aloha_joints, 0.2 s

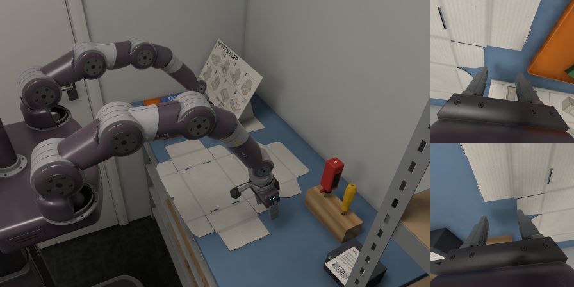R joints 6 63 15 66 5 22 -11, 608 -240 80, 24 1 -97, -1 100 1, 62. L joints 6 72 10 56 2 28 -8, 632 245 65, 23 1 -97, -1 100 0, 60. Torso joints 863. Base. Camera 105 -848 956, 36 69 -63, 89 -45 1
[0.107, 1.251, 0.181, 0.981, 0.043, 0.490, -0.135, 0.64, 0.107, 1.106, 0.254, 1.146, 0.096, 0.391, -0.199, 0.66, 0.863, 0.000, 0.000, 0.000]

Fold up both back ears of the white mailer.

[0.106, 1.246, 0.187, 0.986, 0.049, 0.467, -0.141, 0.64, 0.122, 1.231, 0.198, 1.004, 0.088, 0.441, -0.206, 0.66, 0.863, 0.000, 0.000, 0.000]
